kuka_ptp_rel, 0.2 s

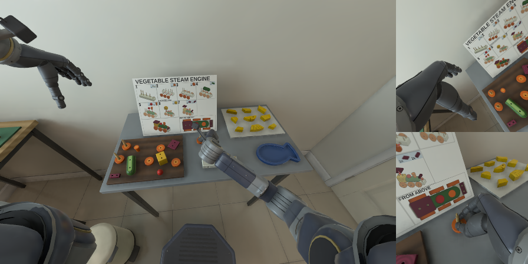R joints 20 35 -72 97 -10 -78 114, 547 0 35, 43 48 -77, 75 -67 -1, 1, tips 15 36 124, 16 58 126, 6 45 63, -10 43 56, -22 42 51. L joints 73 95 -43 91 84 -102 16, 451 386 358, 0 0 -100, -100 0 0, 96, tips 15 12 123, 21 -106 124, 4 -106 125, -13 -107 122, -28 -104 102. Torso joints 579. Base. Camera 111 4 578, 66 2 -75, 3 -100 0

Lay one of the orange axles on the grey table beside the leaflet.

R: PTP_REL {A1 0.40, A2 -0.38, A3 -0.20, A4 0.22, A5 -0.45, A6 0.52, A7 0.20}
R: GRIP(5.1)
R: SET_thumb({thumb_x 0.5, thumb_y -3.2, thumb_z 0.2})
R: SET_index({index_x -0.5, index_y 3.3, index_z 0.1})
